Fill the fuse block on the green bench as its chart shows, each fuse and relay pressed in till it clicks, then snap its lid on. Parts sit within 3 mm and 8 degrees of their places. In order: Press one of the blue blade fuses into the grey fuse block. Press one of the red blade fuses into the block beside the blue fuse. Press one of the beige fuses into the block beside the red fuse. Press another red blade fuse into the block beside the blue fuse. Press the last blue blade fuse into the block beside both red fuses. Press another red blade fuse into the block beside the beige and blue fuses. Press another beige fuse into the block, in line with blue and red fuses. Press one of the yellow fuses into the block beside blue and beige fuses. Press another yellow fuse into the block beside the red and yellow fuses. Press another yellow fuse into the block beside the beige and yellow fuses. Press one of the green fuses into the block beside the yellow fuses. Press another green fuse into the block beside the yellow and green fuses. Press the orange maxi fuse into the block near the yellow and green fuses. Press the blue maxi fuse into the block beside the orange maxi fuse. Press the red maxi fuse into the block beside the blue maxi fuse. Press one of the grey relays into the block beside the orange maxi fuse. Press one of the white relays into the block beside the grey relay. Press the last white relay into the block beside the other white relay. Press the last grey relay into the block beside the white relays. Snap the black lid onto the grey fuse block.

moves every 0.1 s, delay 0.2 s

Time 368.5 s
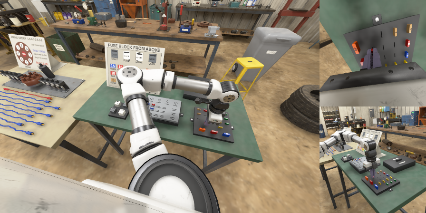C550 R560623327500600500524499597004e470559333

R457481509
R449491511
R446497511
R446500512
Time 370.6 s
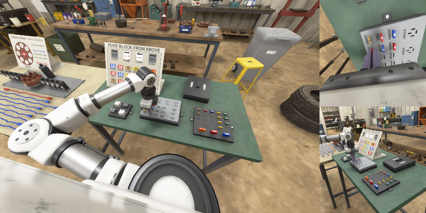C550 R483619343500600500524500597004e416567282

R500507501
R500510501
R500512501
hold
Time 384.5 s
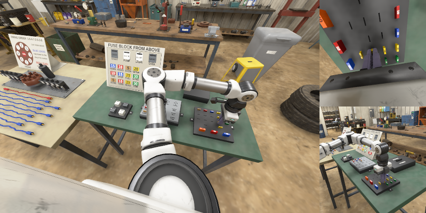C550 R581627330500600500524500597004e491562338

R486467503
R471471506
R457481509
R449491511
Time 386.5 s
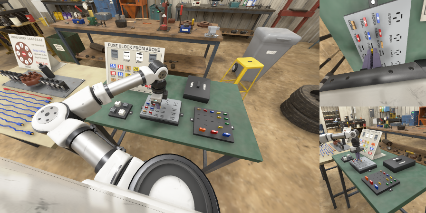C550 R493617348500600500524500597004e422566293

R501502500
hold
hold
hold
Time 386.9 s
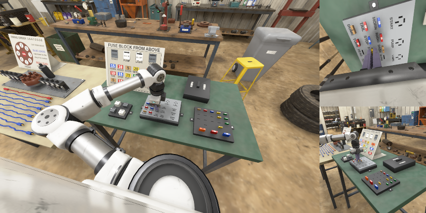C550 R493619349500600500524500597004e422567293

R501501499
R501502499
R500503500
R500505500
R500507500
R500510500
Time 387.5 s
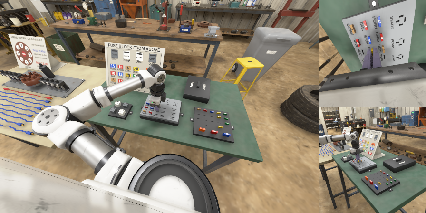C550 R493620348500600500524500597004e422568293

R500512500
hold
hold
R500504500
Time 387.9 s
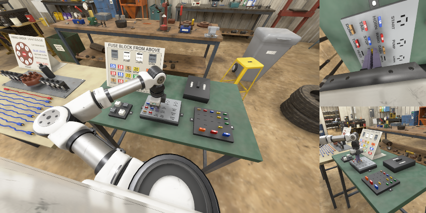C550 R493622349500600501524499597004e421569293

R500501500
R500500500
hold
hold
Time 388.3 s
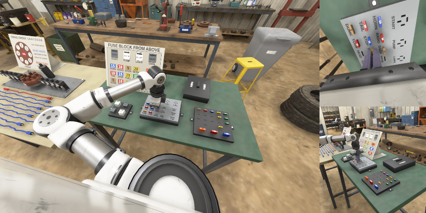C550 R493622348500600500524500597004e421568293

R500500500500500500516
hold
hold
hold
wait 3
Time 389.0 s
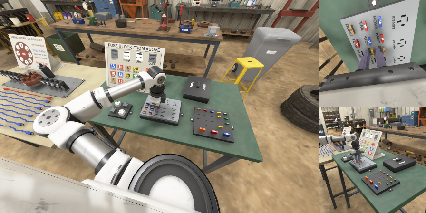C550 R493622348500600500524500597020e421568293

hold
R500493500
R503487499
R514485496
R528486492e510494517
R540490488
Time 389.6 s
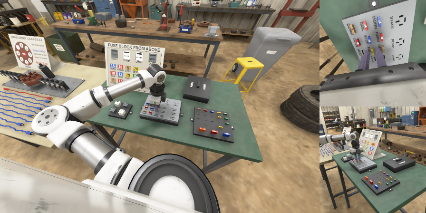C550 R494618348500600500524500597020e423566295

R547496486
R549500485
R549500485
R549500485
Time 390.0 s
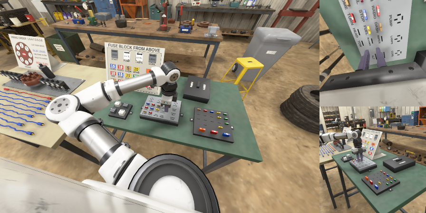C550 R512615343500600501524500597020e431563307

R549500485
R549500485
R549500485
R549500485
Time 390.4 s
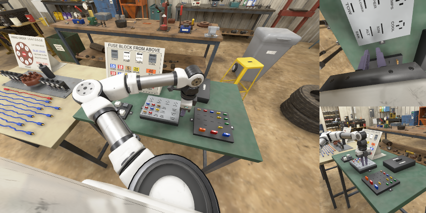C550 R533615336500600500524500597020e447560321

R549500485e546498525
R549500485e548498522
R549501485e550498519
R549503485
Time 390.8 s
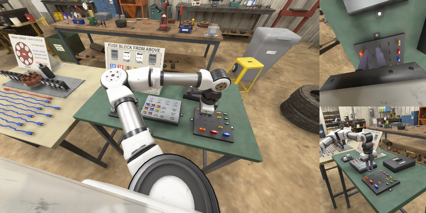C550 R552615330500600500524500597020e462558329

R547507486
R536513490
R522518493
R510516497
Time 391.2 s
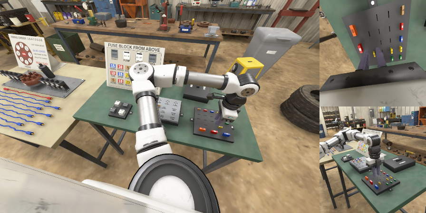C550 R575617323500600500524500597020e487558337

R503511499
R500506500
hold
hold
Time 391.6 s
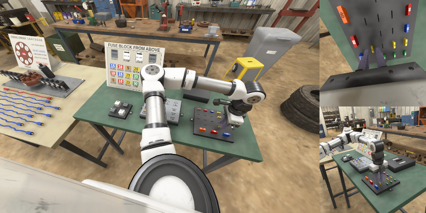C550 R579622322500600500524500597020e490560338

hold
R500506500
R500511500
R500511500
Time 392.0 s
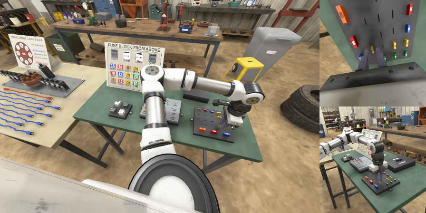C550 R579623322500600500524500597020e490560338

R500508500
hold
hold
R500500500500500500480
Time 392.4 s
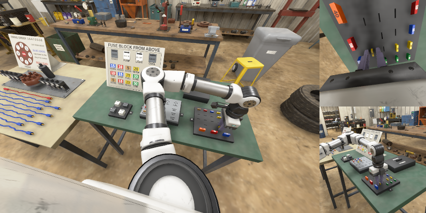C550 R579628322500600500524500597020e490562338

hold
hold
hold
hold
hold
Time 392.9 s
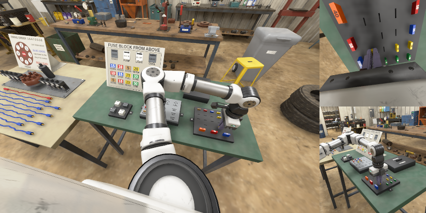C550 R579628322500600500524500597004e490562338

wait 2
R501493500
R500485500
R494473501
R485466503
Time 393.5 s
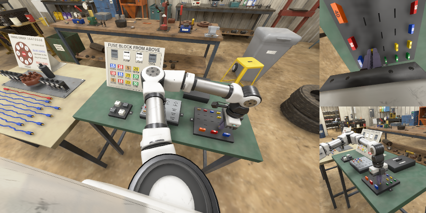C550 R579626322500600500524500597004e490562338

R470471506
R457481509
R450491511e448503486
R447497512
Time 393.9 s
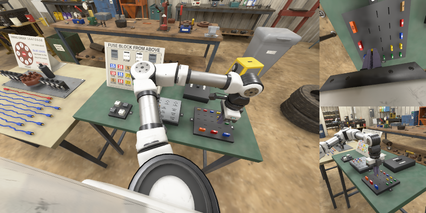C550 R567613325501600501524499597004e477555335

R447500511
R447501511
R447500511
R447500512
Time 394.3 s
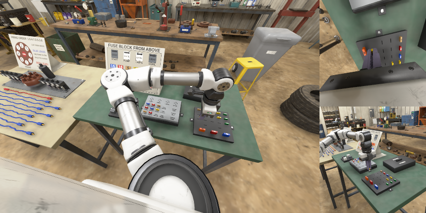C550 R544612329501600500524499597004e454559325

R447500512
R447500511
R447500511
R447501511
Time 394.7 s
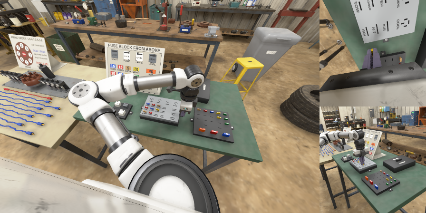C550 R524612334501600500524500597004e439561314

R447502512
R449504511
R460510509
R473516506e490514482
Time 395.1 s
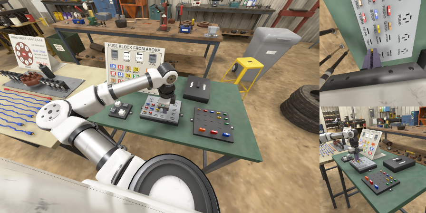C550 R498613339501600500524500597004e421566293

R487516503
R496511501
R500505500
hold
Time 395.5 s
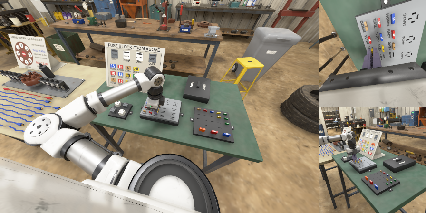C550 R491618341500600500524500597004e419570288

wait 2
R501500500
R501501500
R501502500
R501503500
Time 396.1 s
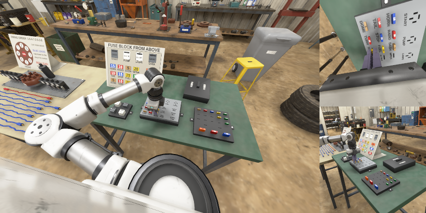C550 R491619341500600500524500597004e419570288

R500505500
R500508500
R500509500
R500511500
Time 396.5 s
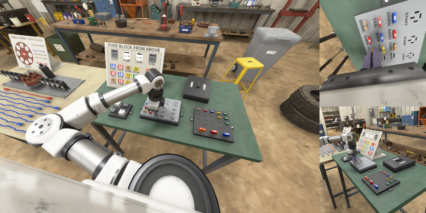C550 R491621341500600500524500597004e419571288

R500511500
R500507500
R500504501
R500501500
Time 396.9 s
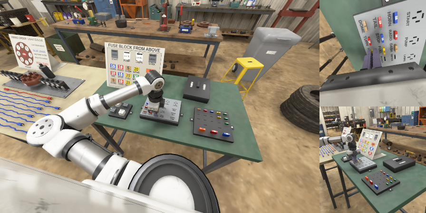C550 R491622341500600501524499597004e418572288

R500500500
hold
hold
R500500500500500500516
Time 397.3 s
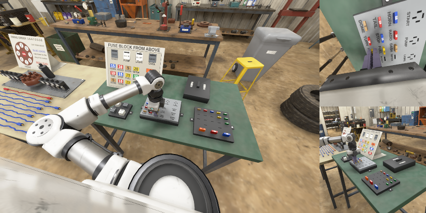C550 R491622341500600500524500597004e418571288

hold
hold
hold
hold
hold
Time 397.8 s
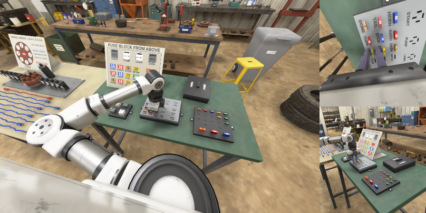C550 R491622341500600500524500597020e418571288

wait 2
R500494501
R503487500
R515484500
R530485499
R542491499
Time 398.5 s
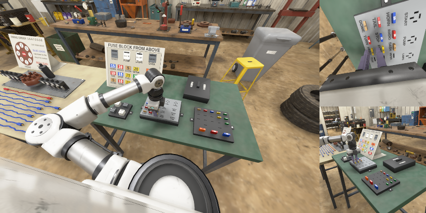C550 R492618341500600500524500597020e420569290

R550496498
R553499498
R552500499
R552501499e537498539
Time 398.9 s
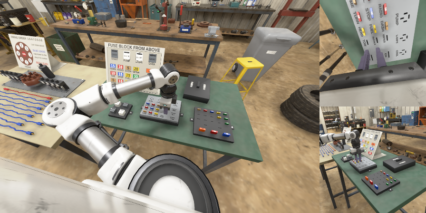C550 R511615340500600500524500597020e431564306

R553500498
R553500498
R552500499
R552500499
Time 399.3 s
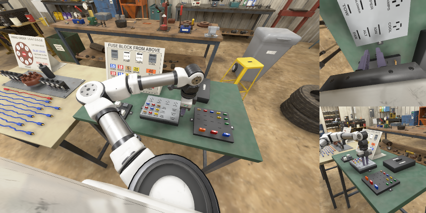C550 R534615340500600500524500597020e449563322

R553500499
R553500498
R552500498
R552502499
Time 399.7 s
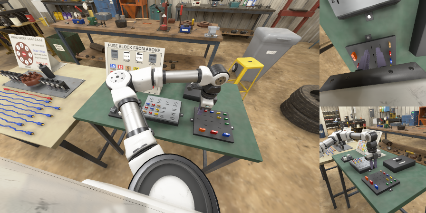C550 R557615339500600500524500597020e470560333

R550506499
R538514499
R524519499
R511517500
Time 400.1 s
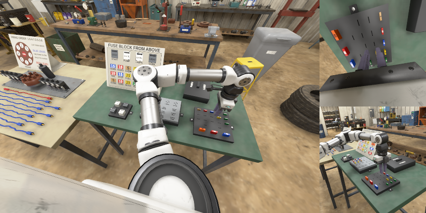C550 R578617338499600500524500597020e490561338

R503511500
R500506500
hold
hold
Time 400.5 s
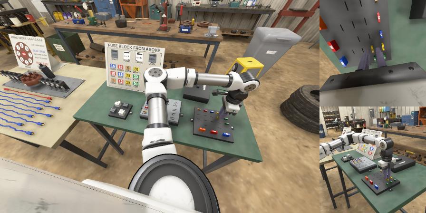C550 R583623338500600500524500597020e493563339

hold
R499506500e499508501
R499511500e499511501
R500512500e500505500
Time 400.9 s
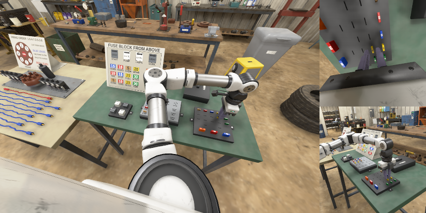C550 R583625338500600500524500597020e492565339

R500508500e499503500
R500503500
hold
hold
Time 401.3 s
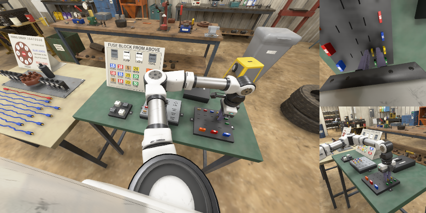C550 R582627338500600500524500597020e492566339

R500500500500500500480
R500500500
hold
hold
hold
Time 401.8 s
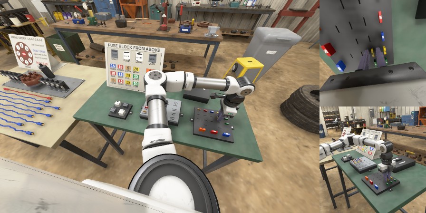C550 R583628338500600500524500597020e492567339

hold
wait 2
R500493500
R499484500
R494473501
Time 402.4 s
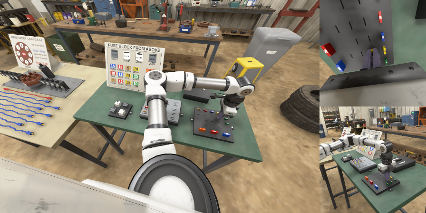C550 R582628338500600500524500597004e492566339

R485466503
R469470506
R455481509
R447491511
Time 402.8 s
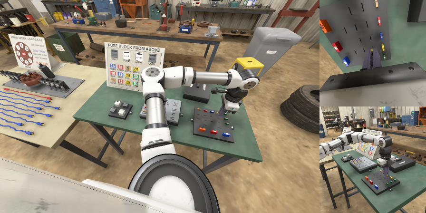C550 R578616339500600500524499597004e485560337

R445497511
R445500510
R445501511
R444500511
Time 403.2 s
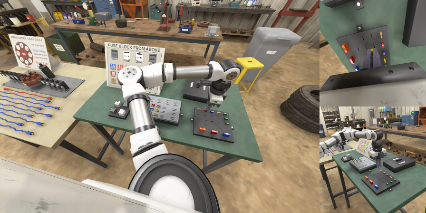C550 R555612344500600500524500597004e463560330

R444500511e456509473
R445500511e458510471
R445501511e462506469
R445502511
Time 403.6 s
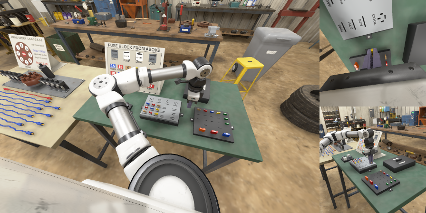C550 R531612348501600500524500597004e443563319

R447504510
R458510508
R472516506
R487516504
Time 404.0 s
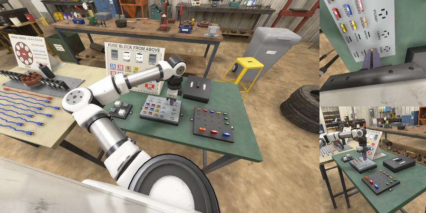C550 R508613353500600500524500597004e430566306

R496511501
R500505500
hold
hold
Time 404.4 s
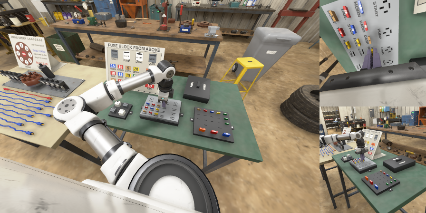C550 R503619354500600500524500597004e428568304

R500500500
hold
R500502500
R500503500
R500506500
R500507500
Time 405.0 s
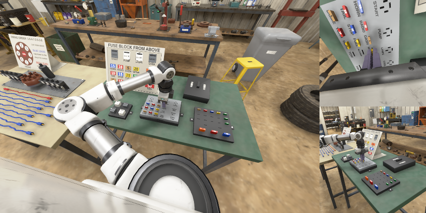C550 R503620354500600500524500597004e428569304

R500510500
R500512500
hold
hold
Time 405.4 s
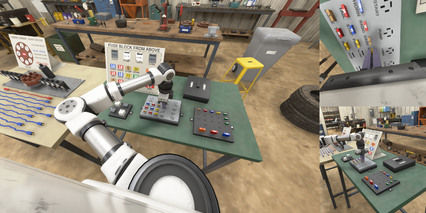C550 R503622354500600501524499597004e428570304

R500503500
R500500500
hold
hold
